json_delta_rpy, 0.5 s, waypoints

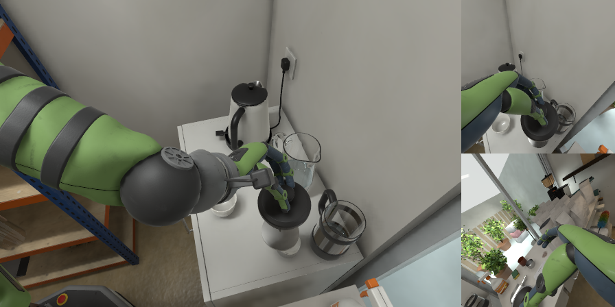R 477 -20 416, 34 82 -45, 93 -37 2, 118, tips 15 -28 141, 23 110 144, 6 110 144. L 562 658 355, 51 21 -83, 37 -93 0, 26, tips 14 -24 147, 24 -65 144, 5 -66 143. Camera 612 435 752, -35 51 -79, 85 52 -4

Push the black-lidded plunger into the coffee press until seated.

{"right": {"position": {"x": -0.2, "y": -0.2, "z": 0.0}, "rotation": {"roll": 0.0, "pitch": -0.1, "yaw": 0.0}}, "left": {"position": {"x": 69.8, "y": 63.1, "z": 46.9}, "rotation": {"roll": -0.4, "pitch": 0.6, "yaw": 2.2}, "grip": 0.10, "thumb": {"thumb_x": 6.0, "thumb_y": -35.0, "thumb_z": -4.0}, "index": {"index_x": -3.6, "index_y": 22.7, "index_z": -9.0}, "middle": {"middle_x": 0.5, "middle_y": 11.8, "middle_z": -4.4}}}
